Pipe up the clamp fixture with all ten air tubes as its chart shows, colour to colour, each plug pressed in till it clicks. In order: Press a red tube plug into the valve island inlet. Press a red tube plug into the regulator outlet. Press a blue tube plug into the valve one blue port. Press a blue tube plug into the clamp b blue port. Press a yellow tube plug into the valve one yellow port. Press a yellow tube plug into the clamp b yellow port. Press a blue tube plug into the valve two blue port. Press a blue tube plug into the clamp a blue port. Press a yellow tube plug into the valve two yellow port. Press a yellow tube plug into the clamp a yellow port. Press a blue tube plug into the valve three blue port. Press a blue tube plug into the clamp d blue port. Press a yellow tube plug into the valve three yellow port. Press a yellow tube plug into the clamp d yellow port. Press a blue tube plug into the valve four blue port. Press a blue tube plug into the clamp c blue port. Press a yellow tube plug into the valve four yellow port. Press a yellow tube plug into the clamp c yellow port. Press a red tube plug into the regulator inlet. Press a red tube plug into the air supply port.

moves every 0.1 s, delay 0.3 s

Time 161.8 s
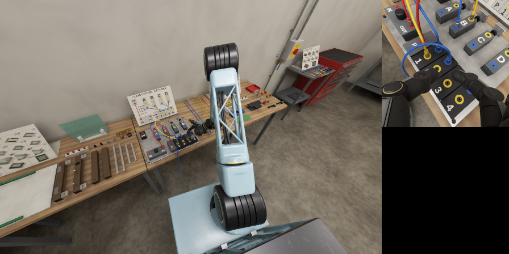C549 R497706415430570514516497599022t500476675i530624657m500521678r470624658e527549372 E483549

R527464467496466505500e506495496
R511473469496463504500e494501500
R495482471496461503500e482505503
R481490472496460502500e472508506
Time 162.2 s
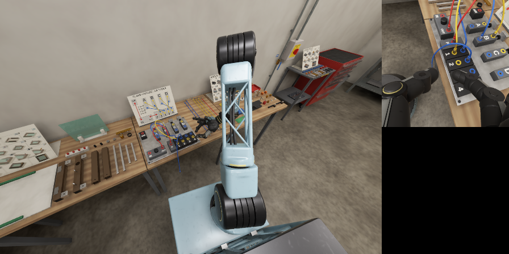C549 R514687401425565486480498598023t500476675i530624657m500522678r470623658e535540366 E483549

R473495473496459502500e465509505
R469496473497458502500e459509502
R467497473497458501500
R466497472497458500500
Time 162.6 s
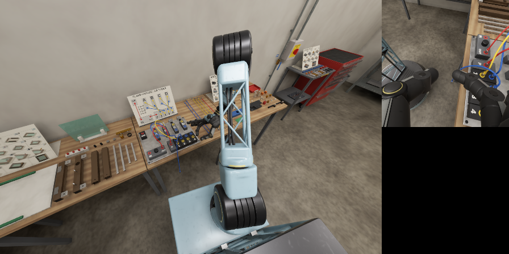C549 R515679387441561447433499574023t500476675i530624657m500522678r470623658e529540365 E483549

R466497471496459500500
R467497470496459500500
R467498469497459499500e448502479
R467501470498458499500e447502475
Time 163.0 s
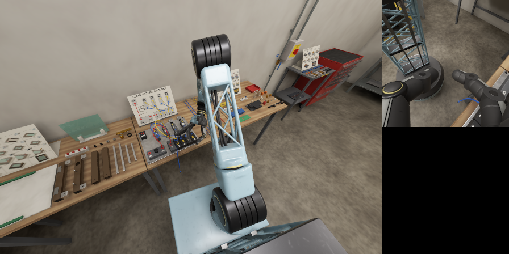C549 R503677375480558421403500524023t500476675i530624657m500522678r470623658e512543364 E483549

R468507472499458499500e449504474
R472516475500459500500e451508475
R474525478501459501500e451511475
R476533481501459501500e451514475
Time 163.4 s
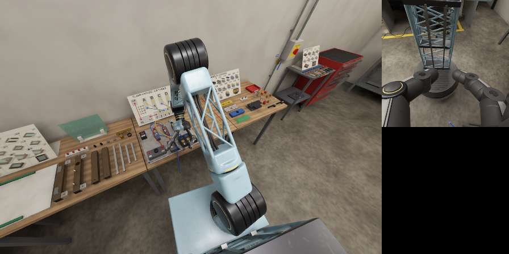C549 R491676363529555421406500466023t500476675i530624657m500522678r470623658e492543356 E483549

R477538483502459502500e452516472
R478540484502459503500e454516469
R480539483501459503500e457515465
R481539483501459504500e458515461
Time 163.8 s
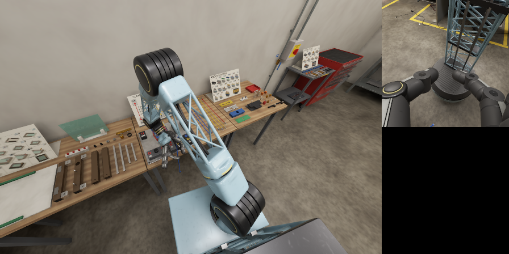C549 R481686355567555451441500419023t500476675i530624657m500522678r470623658e472548346 E483549

R482540483501459504500
R483542485500460504500
R486546487499462504500
R490553493499467505500
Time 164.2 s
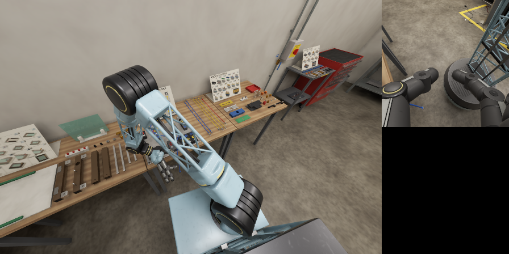C549 R473702350581558496496499400023t500476675i530624657m500522678r470623658e453555332 E483549

R494560498499471505500
R498565504498477504500
R502568507497482504500
R504568510497484504500
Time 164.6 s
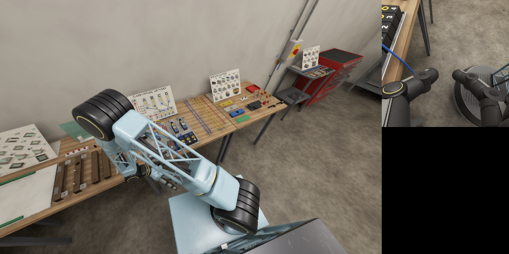C549 R466722347570562537547499412023t500476675i530624657m500522678r470623658e437566317 E483549

R504567510497485504500
R504566511497486504500
R504566514497487504500e485565489
R504565516498487503500e489566491
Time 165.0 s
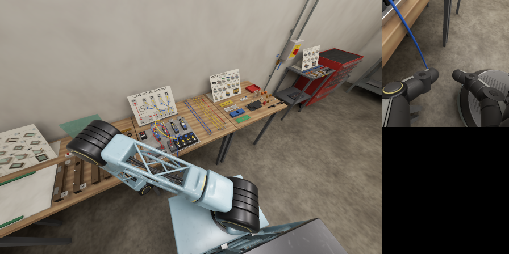C549 R466750350555565552570499428023t500476675i530624657m500522678r470623658e423589309 E483549

R504561520498489503500
R504554523499490502500
R503544523499492502500
R502534521499495502500
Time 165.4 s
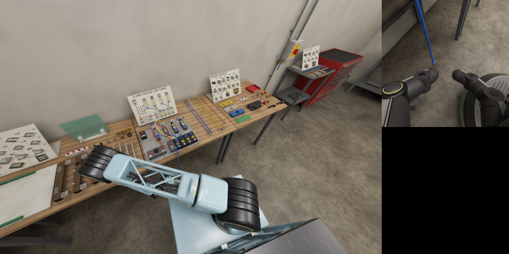C549 R467777355542569559582499443023t500476675i530624657m500522678r470623658e417617304 E483549

R501523515499497501500
R501515510500498501500
R501507504
R500502501
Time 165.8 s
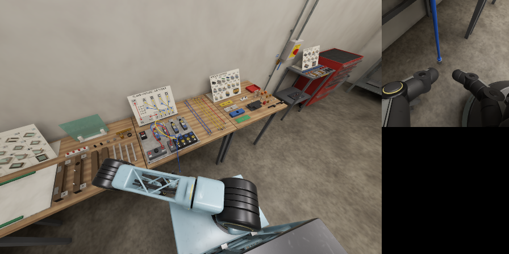C549 R468797365535570562588500452023t500476675i530624657m500522678r470623658e417637304 E483549

R500500501500499500500
hold
hold
R500502503
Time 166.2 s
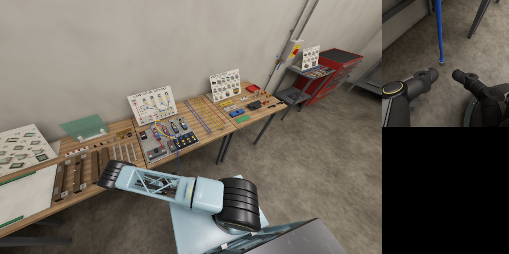C549 R468801367533571563588500453023t500476675i530624657m500522678r470623658e417641305 E483549

R501505507
R502508513
R504511516499500500500
R504512516
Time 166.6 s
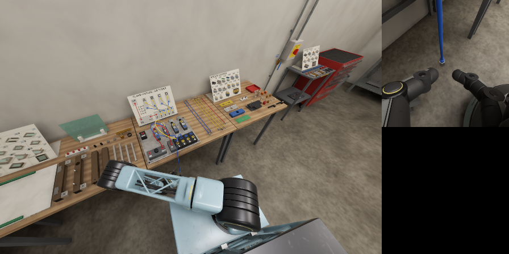C549 R468801368533570563589500454023t500476675i530624657m500522678r470623658e417642305 E483549

R505511513
R504510510500500500500
R505510508
R504507506
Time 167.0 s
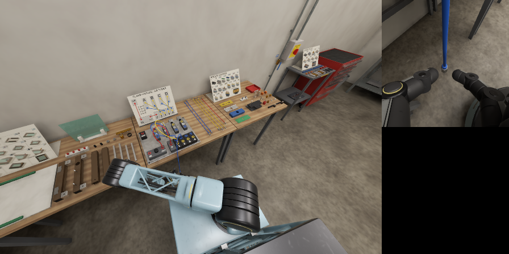C549 R470805374533571562589499454023t500476675i530624657m500522678r470623658e419646309 E483549

R502504505
hold
hold
hold
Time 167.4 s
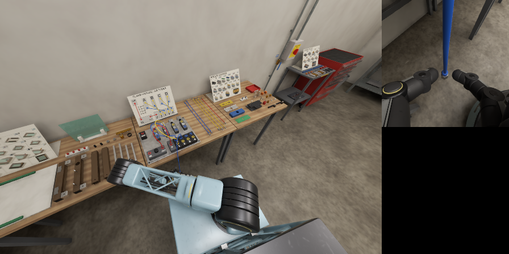C549 R471809377533571562589499454023t500476675i530624657m500522678r470623658e421650312 E483549

Rm500499500
Rt500504500m500496500
hold
Rm500496500
Rt500504500m500496500
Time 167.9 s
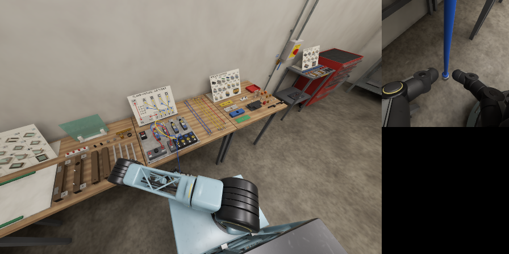C549 R471810378533571562589499454023t500476675i530624657m500522678r470623658e421651312 E483549

Rm500496500
Rt500504500m500496500
Rt500504500m500496500
Rt500499500m500499499
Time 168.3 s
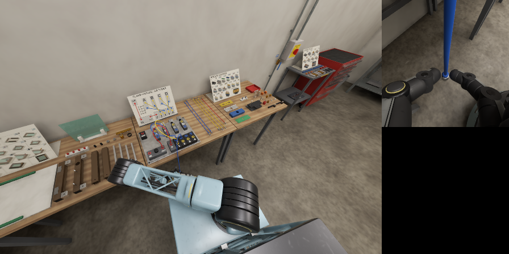C549 R472810378533571562589499454014t500480675i530624657m500517678r470623658e421651312 E483549

Rt500507497i500497502m500486494r500499501
Rt500516492i500494505m500473486r500496504
Rt500523489i500493506m500466481r500492507
Ri500492506m500468482r500491507
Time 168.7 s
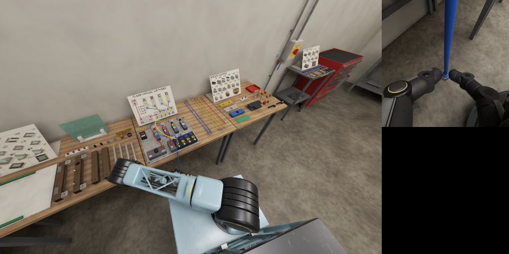C549 R472810378533571562589499454010t500482676i530624657m500515678r470623658e421651312 E483549

Ri500492506r500492506
Ri500492506r500492506
Ri500492505r500492505
Ri500492505
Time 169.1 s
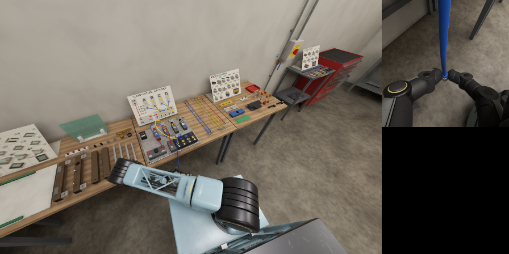C549 R472810378533571562589499454006t500483675i530615664m500513677r470615665e421651312 E483549

R500499499i500492505r500497502
R499495496501499500500i500492505r500495503
R496489491502497499500
R493479482503494499500i500496502r500497501e491486477
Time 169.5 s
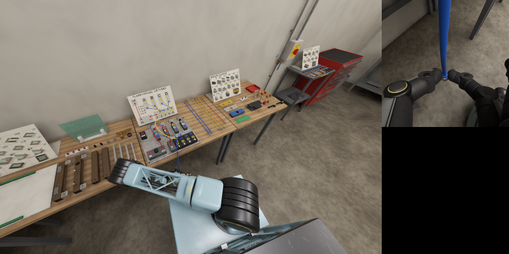C549 R472810378533571562589499454006t500483675i530606671m500513677r470606671e421651312 E483549

R490469474504491498500r500498501e488478467
R487458465505489498500r500498501
R485451460507488498500i500499500r500496502
R483444462506491498500
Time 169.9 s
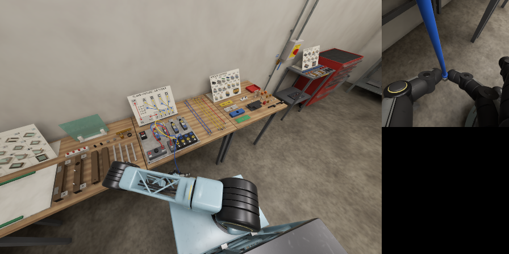C549 R469803373530569566591500459006t500483675i530599675m500513677r470602673e419648307 E483549

R483440469504497499500i500498501
R484437480501505500500i500497501m500468483r500498501e499438455
R484437489499510500500e504437451
R484443494497513501500e508434478
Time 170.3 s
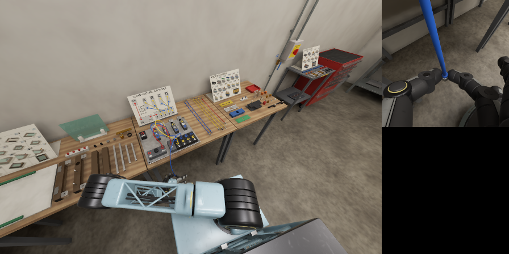C549 R462782358521563575596500473006t500483675i530598675m500513677r470599675e414633287 E483549

R487451500496515501500
R490456506496516501500
R490454507496517502500e522436547
R489448507496519503500e526436535
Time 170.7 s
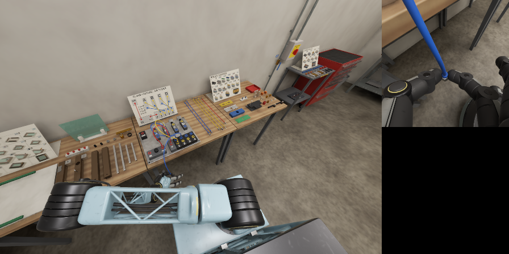C549 R456757353530565570592501460006t500483675i530595676m500513677r470597676e415606272 E483549

R490444509495520503500e530438526
R494440513495521503500e533440521
R499436518496521503500e536443518
R504434523497521503500e540445524
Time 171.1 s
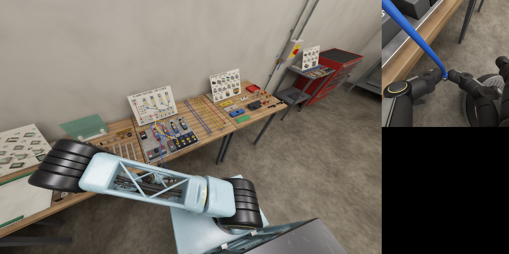C549 R453737355543570557579501439006t500483675i530595676m500513677r470597676e423579288 E483549

R510435527497521503500e545449532
R513436531497520503500e548453533
R516435533498520503500e548458529
R517434533499520502500e547463523
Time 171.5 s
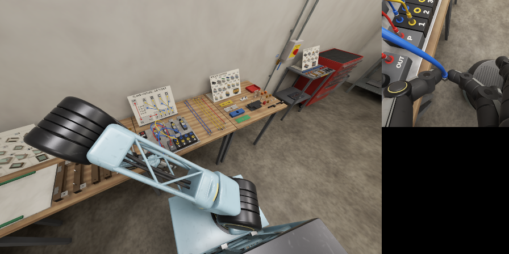C549 R453710362553575539558501419006t500483675i530595676m500513677r470597676e438554296 E483549

R517434535499520502500e544469519
R513438539498520503500e538477518
R508443543498520504500
R501450549499520505500
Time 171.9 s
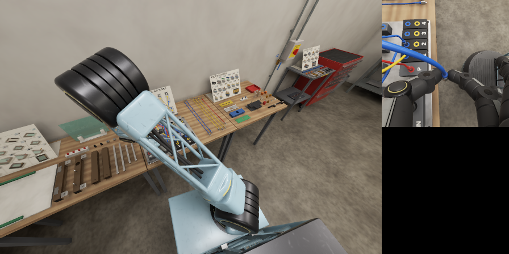C549 R460683374558579521533501406006t500484675i530595676m500513677r470597676e459536307 E483549

R494455555500520506500
R484465555501518507500
R474475551504516507500e493516525
R461487538508512506500
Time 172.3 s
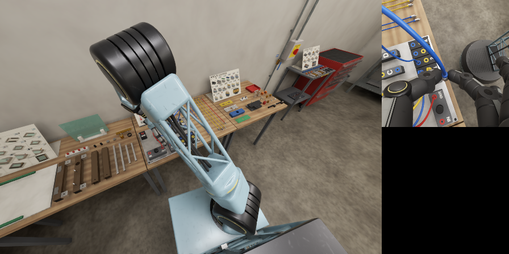C549 R462660392555583503506500400006t500484675i530595676m500513677r470597676e472528315 E483549

R450496524511508504500
R441506510514504502500
R435515501516500501500e464521483
R435526495516497500500e460526481
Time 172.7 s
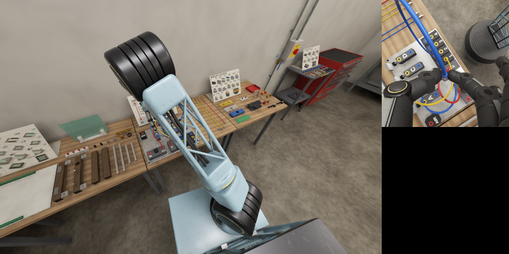C549 R450651410547588499484507401006t500483675i530595676m500513677r470597676e471534325 E483549

R439534494513496499500e459532484
R448544497509494498500e459539491
R456553500506492497500e461545497
R467559501501493495500e468550509
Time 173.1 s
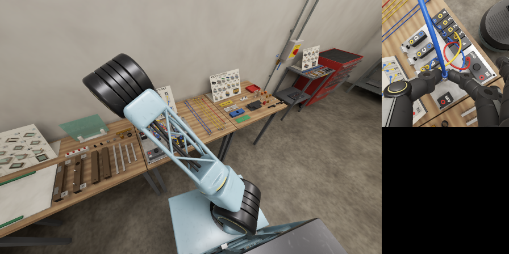C549 R424659411547587517484527405006t500484675i530595676m500513677r470597676e457543321 E483549

R479559503498496493500e474554519
R491558508495499492500e480557527
R501556510492502491500e490559539
R511551512490504490500e499559547
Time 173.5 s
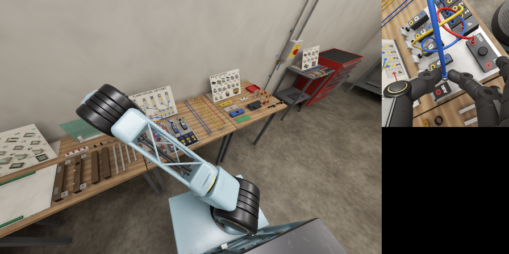C549 R407680411552582525494532405006t500484675i530595676m500513677r470597676e442562321 E483549

R521543517489505491500
R528534518489504492500
R531524518490503495500
R531516517492502497500
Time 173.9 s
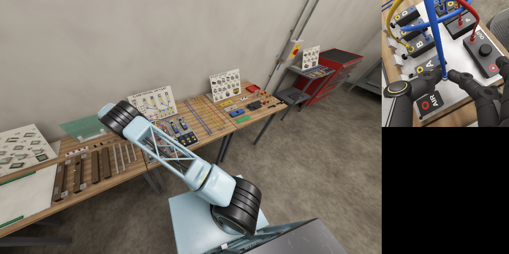C549 R409703415564576513495521402006t500484675i530595676m500513677r470597676e436587336 E483549

R528510516494501499500
R522507511496500499500
R514503508
R508502504499500500500
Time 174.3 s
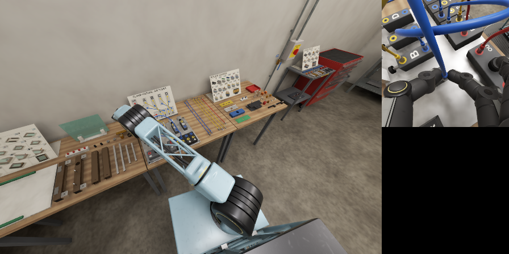C549 R421712422569572500492508401006t500483675i530595676m500513677r470597676e440602349 E483549

R504500502499500500500
hold
Rt500522489m500469484r500499500
hold
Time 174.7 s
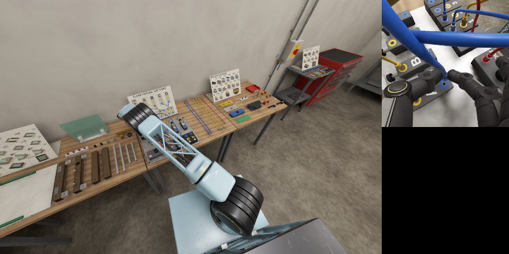C549 R427714425570572498492505400006t500483675i530595676m500513677r470597676e443603353 E483549

R500500500
Rr500498500
hold
R500501500
R499504500
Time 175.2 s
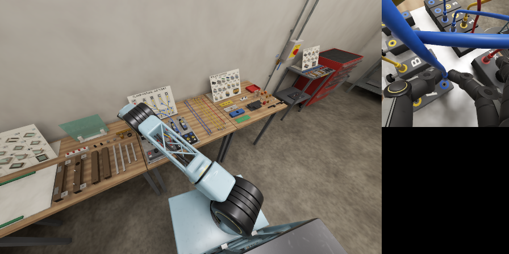C549 R427714425570572498492505400006t500484674i530595676m500513677r470596676e443603353 E483549

R498508501500500501500
R496512502500500502500
R496514502
R497513501
R499511500
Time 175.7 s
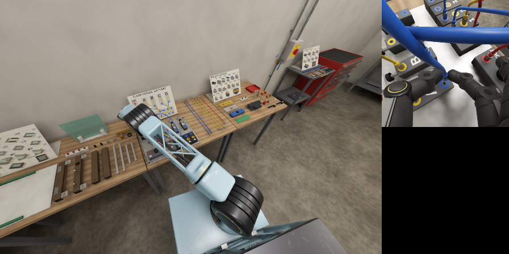C549 R426715425570572498492505400006t500484674i530595676m500513677r470594676e443604353 E483549

R500509500
R501508500
R500509500500500501500
R500510500
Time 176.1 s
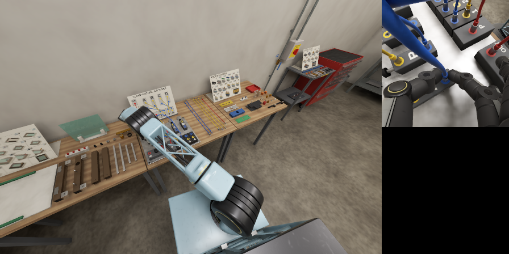C549 R425721426569573498492505400006t500484674i530595676m500513677r470594676e443610354 E483549

R501510500
hold
R501506499
hold
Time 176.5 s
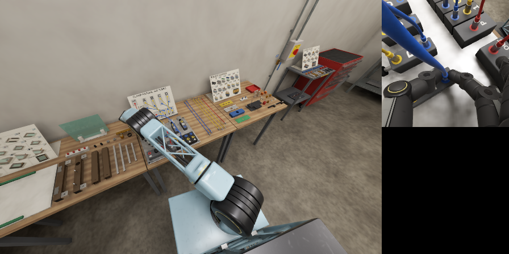C549 R424723426568573498492505400006t500484674i530595676m500513677r470594676e443612355 E483549

hold
R501504500t500512495m500481492
R501502500t500501500m500498500
R501502500t500499500m500500501
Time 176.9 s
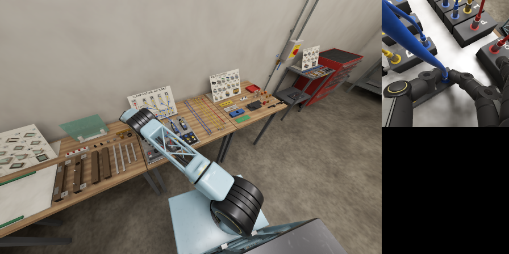C549 R424724426568573498492505400006t500484674i530595676m500513677r470594676e443612355 E483549

Rm500500499
Rt500499499m500500499
Rm500500499
Rt500496500i500504498m500504500r500504498
hold
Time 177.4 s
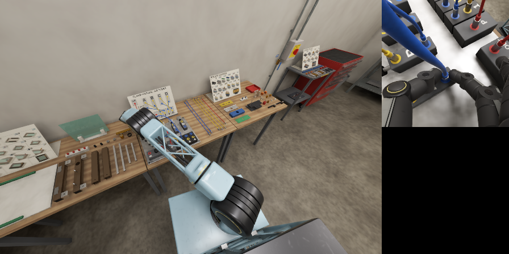C549 R425724426568573498492505400010t500482675i530595676m500515678r470594676e443611355 E483549

R500499500
R499498500i500512494m500502500r500511494
R496495500t500499501i500519489m500502500r500518490
R491491498500499501500t500499501i500519488r500516490
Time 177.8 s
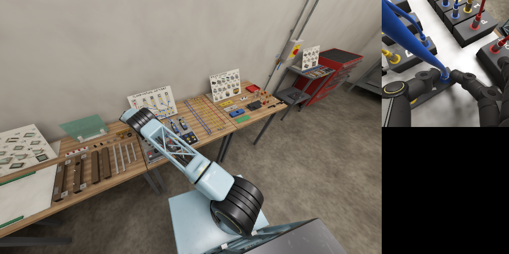C549 R425724426568573498492505400017t500479674i530598675m500519677r470597675e443611355 E483549

R486485495500498502500t500499501i500514490m500501501r500516489
R479477490499496505500t500499501i500509492m500501501r500512492
R472471485499495508500i500506495r500509494
R468464480498495510500i500503497
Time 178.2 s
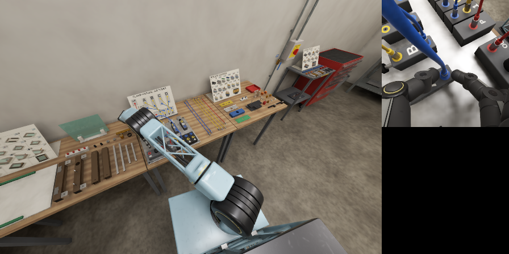C549 R422721425567574498493504400020t500477675i530616664m500521677r470613665e443611354 E483549

R467458476498497511500i500505496r500501499
R471450476498503512500i500503497e507452486
R478444477499510511500r500502498
R490437481499517509500r500504496
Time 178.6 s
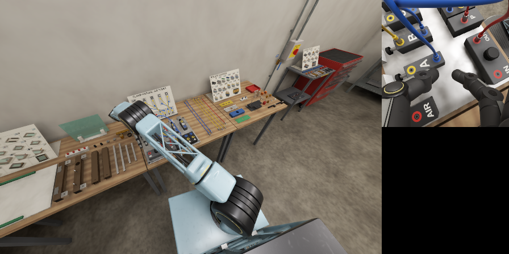C549 R410709419558581501499502400022t500476676i530622659m500521678r470624658e442597350 E483549

R502434485500523508500t500501500m500499500r500503497e523451494
R517437490500525507500t500504499i500498502m500494498r500502498e526449491
R529441492501526506500t500502500i500501500m500498500r500503497e531447490
R543449499501526505500i500500501m500498499e538448493
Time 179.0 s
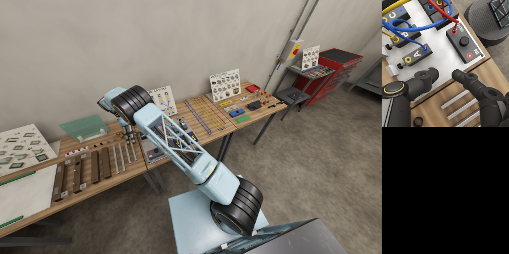C549 R402685409545589493482501402022t500476676i530625657m500522678r470622660e447576344 E483549

R555457507501527504500t500505498i500498502m500494498r500502498
R563469517501529503500t500502500i500500499m500498500r500504496
R566480525500531502500t500503499i500499500m500496499r500503497
R567490533500532501500t500499501i500501499m500503502r500505496e533487516
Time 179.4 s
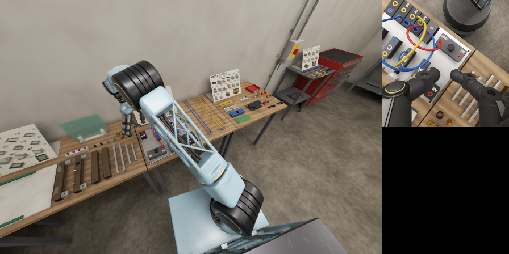C549 R415662407532593482448501415016t500479676i530624658m500518677r470621660e460553340 E483549

R568497539499534500500t500502501i500503497m500499501e529496521
R568501540499534499500t500502499i500504496m500496499r500504496e528501525
R568502541499534499500t500509497i500499500m500486495r500499501e529503526
R565503539500534500500t500502500i500504496m500499500r500503497e528504524
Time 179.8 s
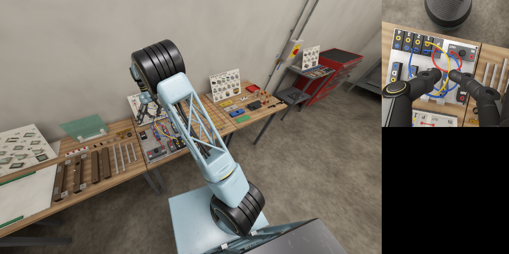C549 R442654417518594472416500446012t500481675i530621661m500516677r470621661e476541342 E483549

R562505536501535500500i500505495m500501501r500504497e527504522
R556509532502535500500t500504499i500504496m500495498r500501499e525504518
R550511528503535500500t500500501i500506494m500501502r500503497e522503514
R544514523503535499500t500502500i500506495m500498500r500501499
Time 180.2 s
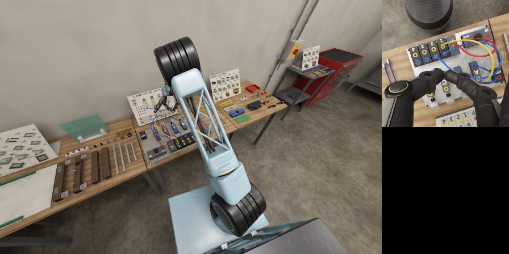C549 R469655433502594466400500494001t500485674i530618663m500509676r470621660e488542353 E483549

R540516520504535498500t500506498i500503497m500492497r500496503
R538518519504536497500t500501501i500506495m500500501r500501499
R536518519504536497500t500503501m500499502r500502498
R536518519504535497500m500499502e504504506
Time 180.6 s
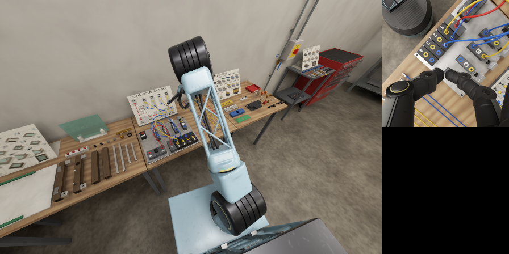C549 R490660445487595472411500545000t500486675i530620661m500509677r470623658e498544359 E483549

R536518519503535497500t500502500m500499500e501505506
R535519518503536496500t500508497i500498501m500489495r500497502
R535519519502536496500t500505498i500492507m500493497r500493506
R535522518502535496500t500504498m500495498r500492506
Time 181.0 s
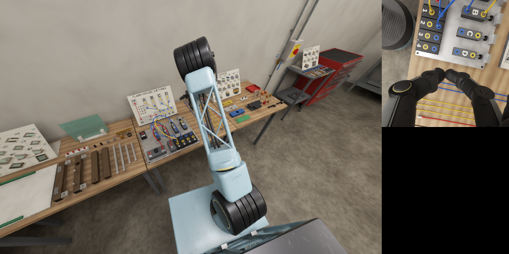C549 R503667452480597484440501580000t500488676i530624657m500509678r470624657e502545362 E483549

R535525519503535495500t500503499i500492506r500493505
R535529520503535494500i500497502r500493505e489521512
R535533520503535493500i500499501r500496503e486527515
R535538521503535492500i500496502m500496498r500497503e485533517
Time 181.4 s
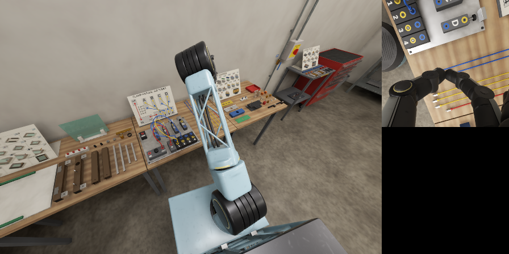C549 R520677461481598499495500600000t500489676i530618663m500508678r470617663e502550367 E483549

R536541521503535492500t500503498i500496503r500497502e484539519
R535542521503534492500t500502498i500498501e482547521
R533542521502533491500i500498501e483552521
R529543520501530492500t500502499e488555521
